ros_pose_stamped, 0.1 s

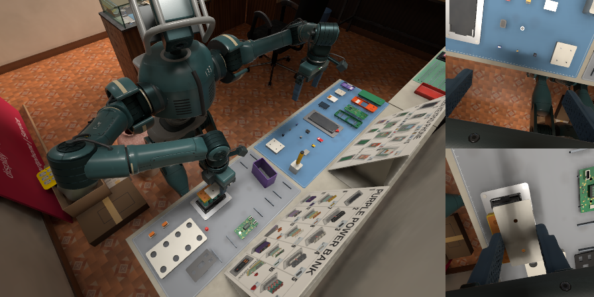R 394 -133 123, 0 1 -100, 100 2 0, 40. L 353 335 234, 0 0 -100, 0 -100 0, 110. Base. Camera 669 -351 778, -46 40 -79, 66 75 0
right_pose: {position: {x: 0.3938, y: -0.1329, z: 0.1234}, orientation: {x: -0.700, y: -0.714, z: -0.004, w: 0.002}}
right_gripper: {position: 0.0399}
left_pose: {position: {x: 0.3526, y: 0.3352, z: 0.2341}, orientation: {x: 1.000, y: 0.000, z: 0.000, w: 0.001}}
left_gripper: {position: 0.1100}
base: {forward: 0.0000, left: 0.0000, turn_left: 0.000}

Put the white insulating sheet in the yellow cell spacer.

right_pose: {position: {x: 0.3753, y: -0.1491, z: 0.1254}, orientation: {x: -0.707, y: -0.708, z: -0.002, w: 0.005}}
right_gripper: {position: 0.0333}
left_pose: {position: {x: 0.3528, y: 0.3351, z: 0.2341}, orientation: {x: 1.000, y: 0.000, z: 0.000, w: 0.000}}
base: {forward: -0.0001, left: 0.0001, turn_left: 0.000}
